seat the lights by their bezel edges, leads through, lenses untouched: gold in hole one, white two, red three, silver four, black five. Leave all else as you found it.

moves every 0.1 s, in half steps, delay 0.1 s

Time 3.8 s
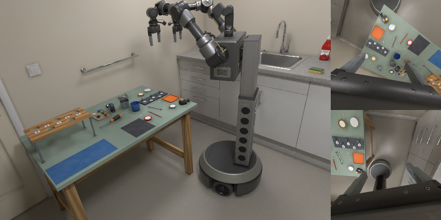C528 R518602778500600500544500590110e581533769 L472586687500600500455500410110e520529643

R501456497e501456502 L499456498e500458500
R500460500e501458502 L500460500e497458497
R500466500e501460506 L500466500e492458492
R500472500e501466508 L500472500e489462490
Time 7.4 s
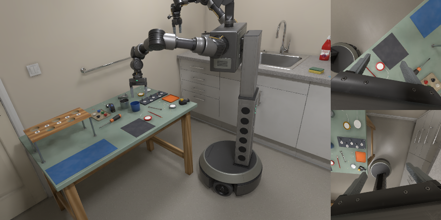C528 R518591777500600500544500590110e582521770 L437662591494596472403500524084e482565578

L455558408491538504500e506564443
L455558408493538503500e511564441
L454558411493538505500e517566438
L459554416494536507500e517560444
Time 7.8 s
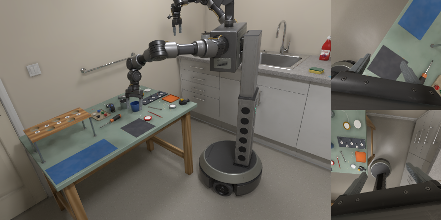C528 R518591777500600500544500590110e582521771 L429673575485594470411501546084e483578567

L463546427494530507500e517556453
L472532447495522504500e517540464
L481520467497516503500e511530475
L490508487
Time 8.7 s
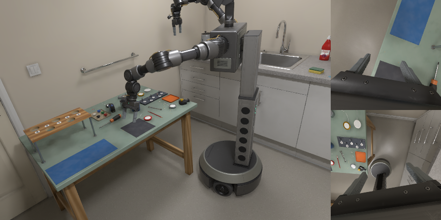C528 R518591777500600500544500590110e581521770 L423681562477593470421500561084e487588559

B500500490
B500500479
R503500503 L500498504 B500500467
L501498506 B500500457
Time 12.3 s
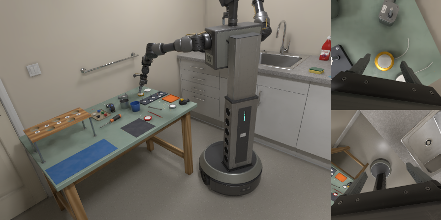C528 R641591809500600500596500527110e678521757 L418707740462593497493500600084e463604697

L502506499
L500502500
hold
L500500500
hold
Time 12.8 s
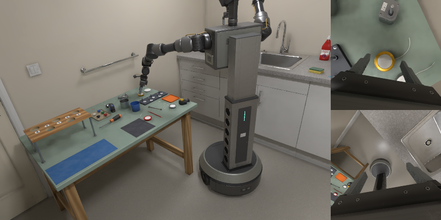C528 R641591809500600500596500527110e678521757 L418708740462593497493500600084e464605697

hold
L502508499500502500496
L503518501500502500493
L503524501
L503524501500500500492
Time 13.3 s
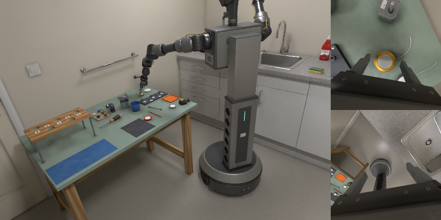C528 R641591809500600500596500527110e678521757 L418711740462593498494500600075e465607698

L501518502
L500512500
L500506500
L502504499
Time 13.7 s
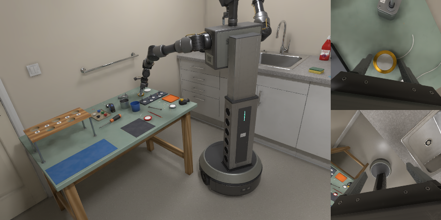C528 R641591809500600500596500527110e678521757 L418713740462593498494500600075e466610699

hold
L500500500500500500477
L500500500
hold
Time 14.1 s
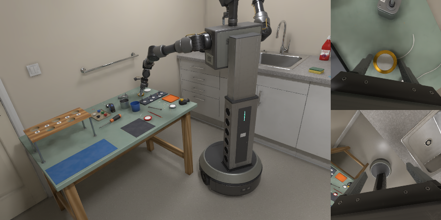C528 R641591809500600500596500527110e678521757 L419714740462593498494500600064e466610699

hold
L500496500
L500480500
L500458500
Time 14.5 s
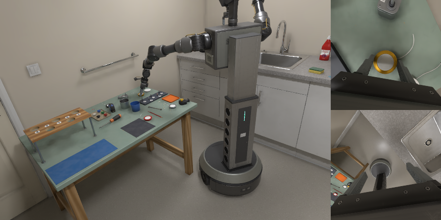C528 R641591809500600500596500527110e678521757 L419712740462593498494500600063e465609698

L500428500e480440478
L499406498
L500390500500502500500
L499386503500506500500
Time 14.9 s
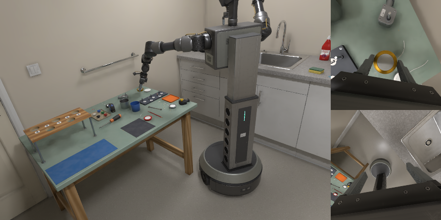C528 R641591809500600500596500527110e678521757 L419692740462592499495499600063e460596693

L496392511500518500500
L491400519500530500500
L492414526500536500500
L493426525500538500500
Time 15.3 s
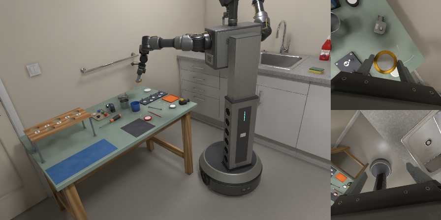C528 R641591809500600500596500527110e678521757 L417675743462592505512499599063e457585686

L496438526500540500500
L498444525500540500500
L500450524500538500500
L500452524500538500500
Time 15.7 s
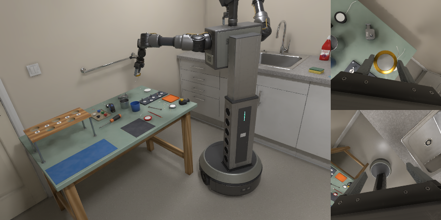C528 R641591809500600500596500527110e678521757 L417662749466592516542500591063e456580682

L501456522500540500500
L503458521500540500500
L506460519500538500500
L508460518500538500500
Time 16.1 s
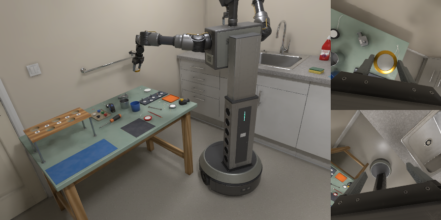C528 R641591809500600500596500527110e678521757 L417654752471593524563500578063e456576679

L510462518500540500500
L511464515502540499500
L513466514502540499500
L512466512500540500500
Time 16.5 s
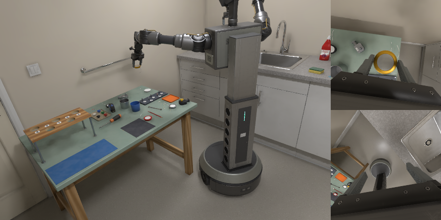C528 R641591809500600500596500527110e678521757 L419647756478592532582499557063e456573677

L513468510500540500500
L515470509500538500500
L516472506500538500500
L516472506500540500500
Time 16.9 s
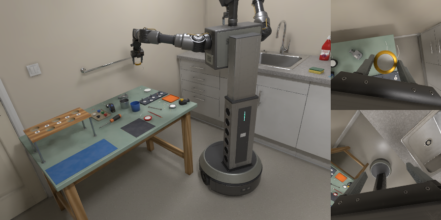C528 R641591809500600500596500527110e678521757 L422641758488592536595500532063e456571677

L516474502500540500500
L518474501500540500500
L517478499500540500500
L516480497500538500500
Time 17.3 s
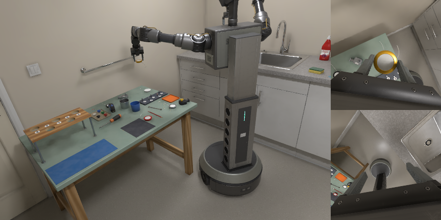C528 R641591809500600500596500527110e678521757 L426636758500592538600500501063e457568677

L515486495500536500500
L513492494500530500500
L511500495500522500500
L507506497500514500500
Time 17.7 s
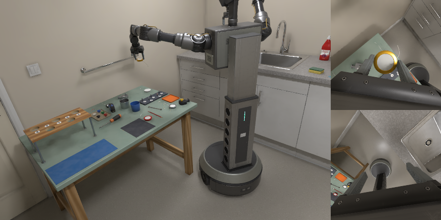C528 R641591809500600500596500527110e678521757 L428635757507592538598500482063e458567678

hold
hold
L500500500
hold
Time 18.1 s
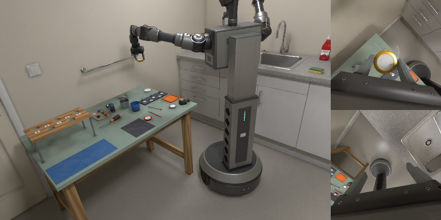C528 R641591809500600500596500527110e678521757 L428635757507592538598500480063e457567678

hold
hold
B498500497
B493500493
L501498497500502500500 B488500487
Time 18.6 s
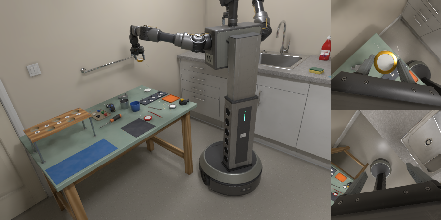C528 R643591807500600500597500525110e679521755 L430636758508592537598500479063e458567679

B483500482
B478500477
R505498496 L504496500 B473501472
B469501466
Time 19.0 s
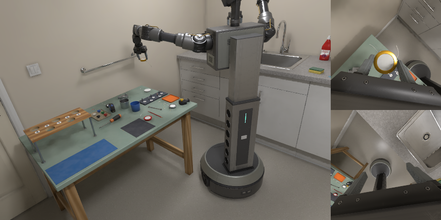C528 R657591794500600500598500518110e688521742 L440635762511592537596500471063e462567680

B464501462
B460501460
B456502455
R500498496 L501498497 B451502449
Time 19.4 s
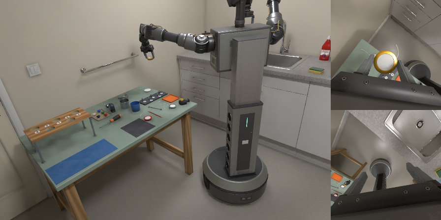C528 R675591775500600500600500508110e701521716 L456635765515592535592500461063e470567682

B448503445
B444503442
B441504439
B437504437
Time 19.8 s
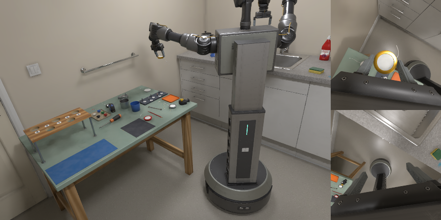C528 R699591739500600500600500490110e715521677 L482635768521592532584500446063e481567684

R499496494 B435504435
L499500498 B432504432
B431505428
B429505426
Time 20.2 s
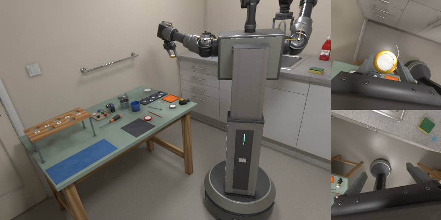C528 R719591691500600500595500470110e722521627 L513635764527592527571500430063e494567683

B427505425
B426505425
B425506423
B424506422
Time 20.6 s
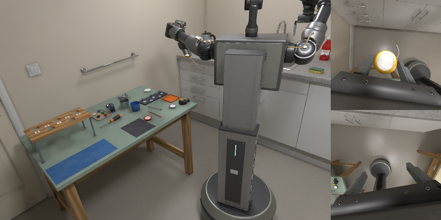C528 R730591627500600500584500446110e718521572 L549635751533592519550500414063e509567678

B424506423
B423506423
B424506422
B425506423
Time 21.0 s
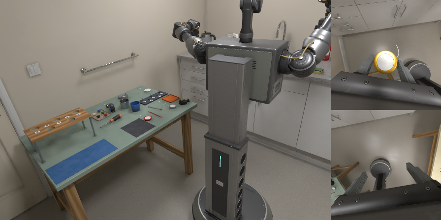C528 R727591576500600500572500430110e700521518 L575635734536592512532500405063e522567670

B425506424
B427506427
B428506428
B431505431
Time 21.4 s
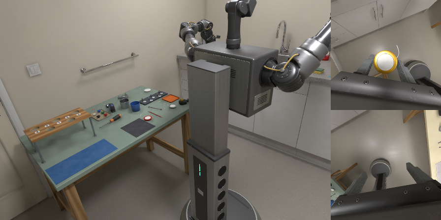C528 R708591515500600500552500414110e672521470 L601635706538592503507500400063e533567659

B434505434
B436505435
B439505438
L498500501 B443504444
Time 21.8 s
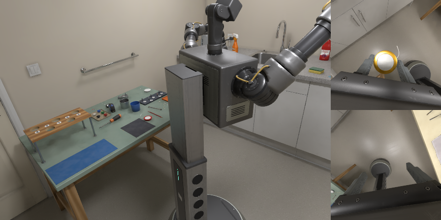C528 R686591477500600500536500407110e638521435 L615635684538592496489500401063e540567648

R501500502 B445503448
B448503452
B453503455
L499500503 B458502460
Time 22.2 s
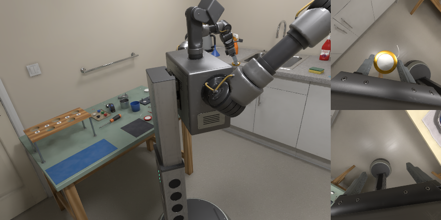C528 R657591443500600500518500402110e606521412 L624635659537592489471500404063e544567638

R503502503 B462502466
B465501469
B470501473
B475501478
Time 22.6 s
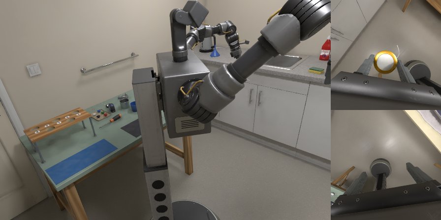C528 R638591426500600500508500400110e583521400 L628635645536592485462500408063e545567631

B480501483
R505502502 L502502504 B484500488
B489500492
B494500495
